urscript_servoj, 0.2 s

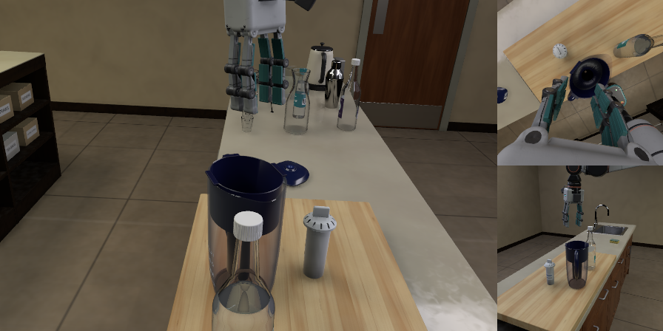R joints 78 43 100 -4 85 -126, 184 -772 429, -5 -9 -100, -75 67 -2, 54. Torso joints 362. Camera -507 -761 623, 91 0 -42, 2 -100 5
servoj([1.3541, 0.7539, 1.7423, -0.0637, 1.4919, -2.1921])
rq_move(140)
set_torso([0.362])

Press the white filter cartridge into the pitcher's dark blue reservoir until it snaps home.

servoj([1.3474, 0.8821, 1.6904, -0.0683, 1.4633, -2.3327])
rq_move(157)
